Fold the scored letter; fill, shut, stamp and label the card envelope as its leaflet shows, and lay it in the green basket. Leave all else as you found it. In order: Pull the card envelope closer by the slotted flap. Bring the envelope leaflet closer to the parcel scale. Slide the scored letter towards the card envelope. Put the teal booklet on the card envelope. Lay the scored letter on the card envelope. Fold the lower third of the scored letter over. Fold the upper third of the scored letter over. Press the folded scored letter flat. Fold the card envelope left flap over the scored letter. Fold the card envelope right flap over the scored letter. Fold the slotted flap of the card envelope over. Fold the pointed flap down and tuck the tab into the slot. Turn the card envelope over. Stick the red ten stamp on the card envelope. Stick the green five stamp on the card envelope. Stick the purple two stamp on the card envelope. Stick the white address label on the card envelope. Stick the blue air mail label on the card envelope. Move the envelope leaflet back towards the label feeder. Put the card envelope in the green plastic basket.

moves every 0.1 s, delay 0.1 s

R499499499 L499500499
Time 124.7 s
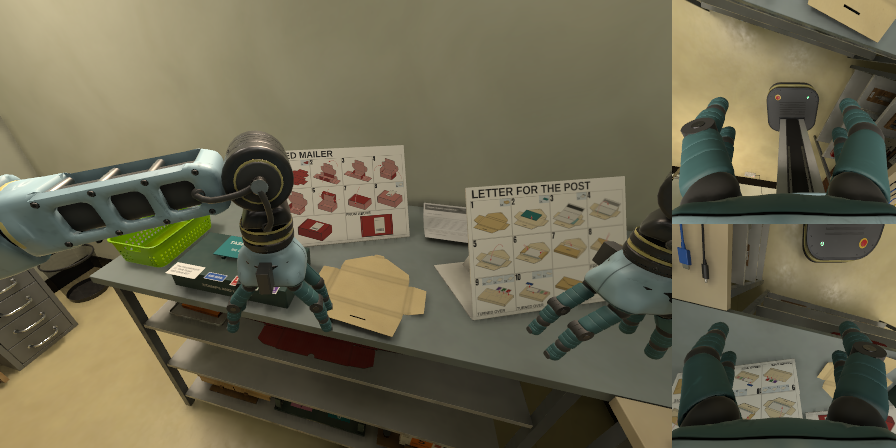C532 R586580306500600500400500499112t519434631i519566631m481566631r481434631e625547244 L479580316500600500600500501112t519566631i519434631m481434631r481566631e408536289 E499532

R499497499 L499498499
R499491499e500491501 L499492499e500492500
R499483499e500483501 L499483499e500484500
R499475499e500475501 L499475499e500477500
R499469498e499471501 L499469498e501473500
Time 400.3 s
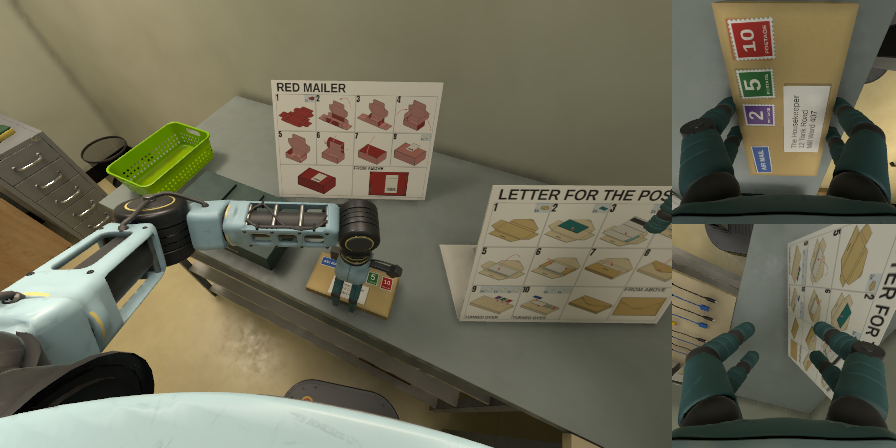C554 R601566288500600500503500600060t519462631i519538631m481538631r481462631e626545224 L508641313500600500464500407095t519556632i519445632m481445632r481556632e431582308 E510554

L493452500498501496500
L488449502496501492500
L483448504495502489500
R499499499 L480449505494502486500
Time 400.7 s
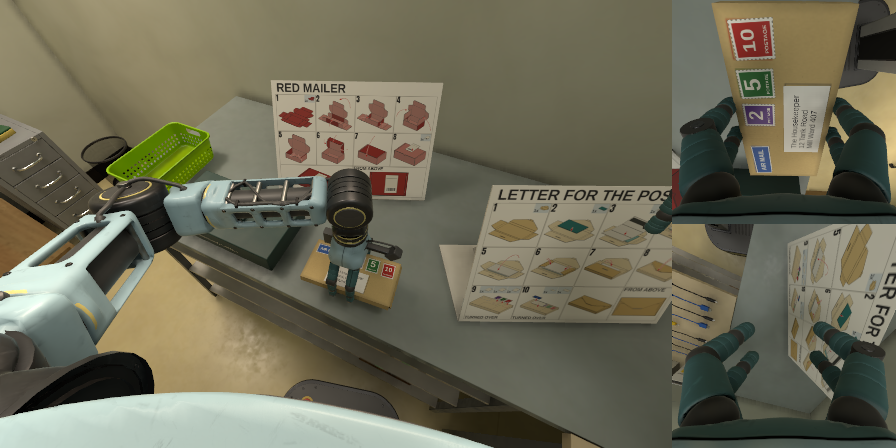C554 R601566288500600500503500600060t519462631i519538631m481538631r481462631e626545224 L505624314509600497463500407095t519556632i519445632m481445632r481556632e424577309 E510554

L479449505493503485500
L478449505493503485500
L479449505493503485500
L479449506494503485500
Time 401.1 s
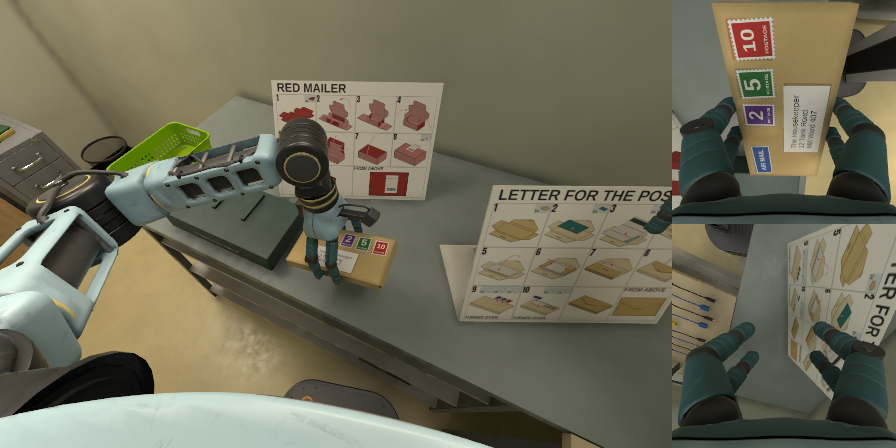C554 R602566288500600500503500600060t519462631i519538631m481538631r481462631e626545224 L499606315526596488460500408095t519556632i519445632m481445632r481556632e412572306 E510554

L480452505494503486500e472485489
L485466503495502490500
hold
hold
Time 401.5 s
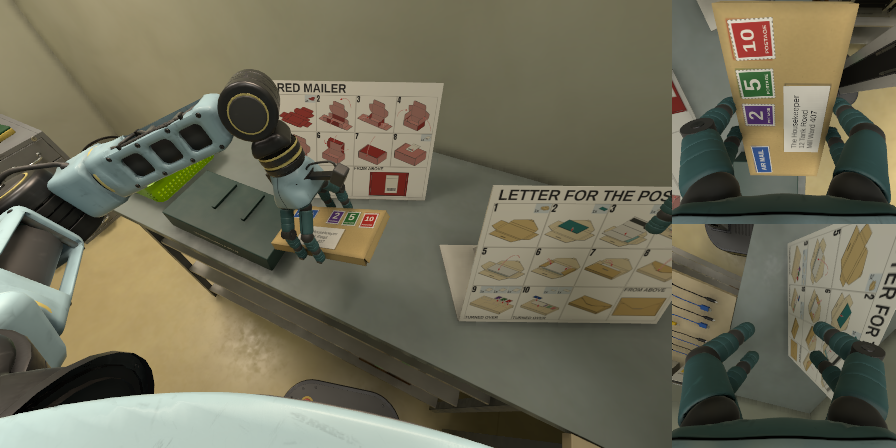C554 R602566288500600500503500600060t519462631i519538631m481538631r481462631e626545224 L494593317538591482457500410095t519556632i519444632m481445632r481556632e404568303 E510554

hold
hold
hold
L499499499
B500502500
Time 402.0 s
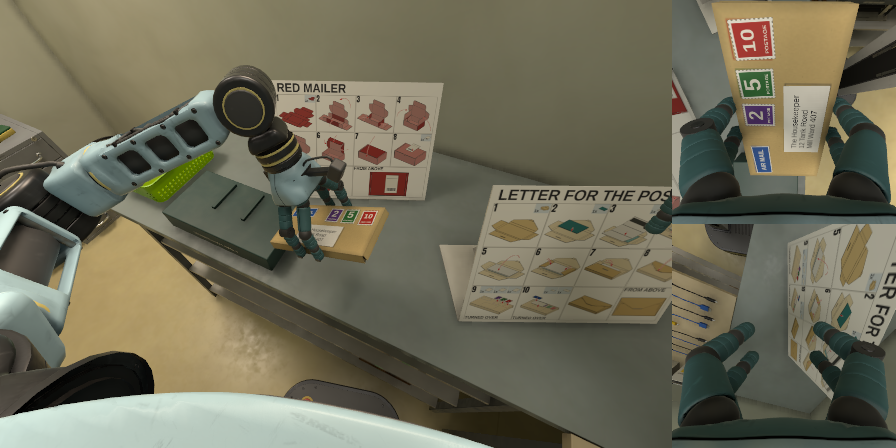C554 R601566288500600500503500600060t519462631i519538631m481538631r481462631e626545224 L494593317538591482457500410095t519556632i519444632m481445632r481556632e404568303 E510554

B502507500
B504515500
B506523500
B508530500
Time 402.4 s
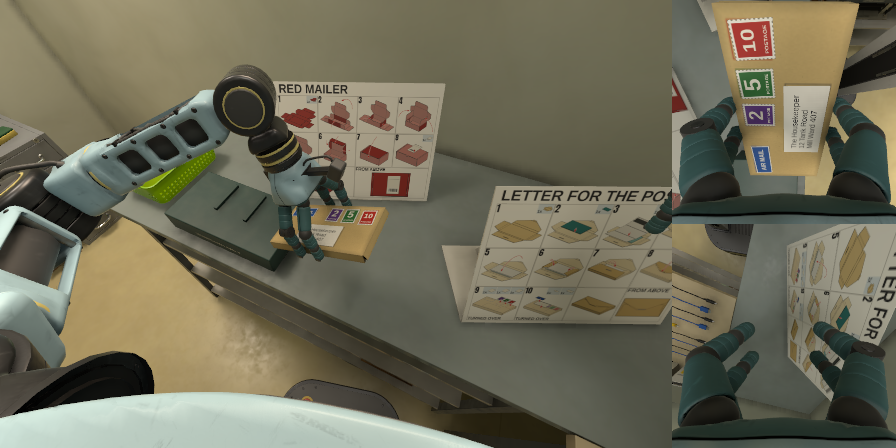C554 R601567288500600500503500600060t519462631i519538631m481538631r481462631e623545225 L493593317538591482457500410095t519556632i519444632m481445632r481556632e401568304 E510554

B510537499
B512544499
B513549499
B514554500
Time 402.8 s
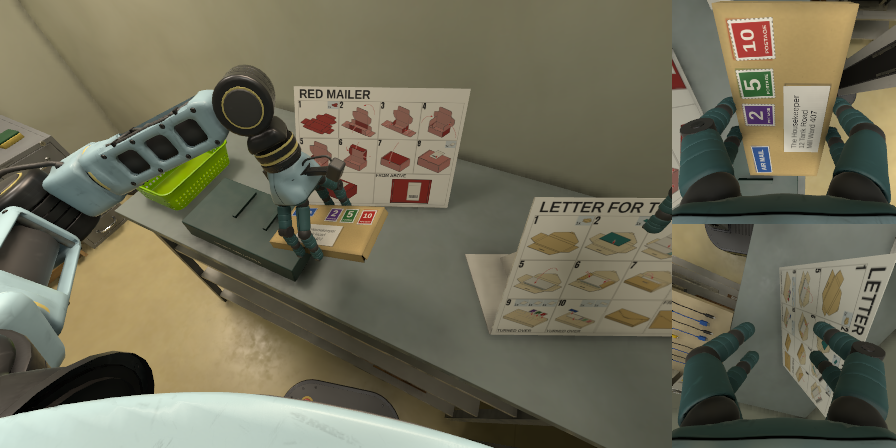C554 R601567288500600500503500600060t519462631i519538631m481538631r481462631e623545225 L493593317538591482457500410095t519556632i519445632m481445632r481556632e401568304 E510554

B516559500
B517563499
L498500500 B517565499
B518567499
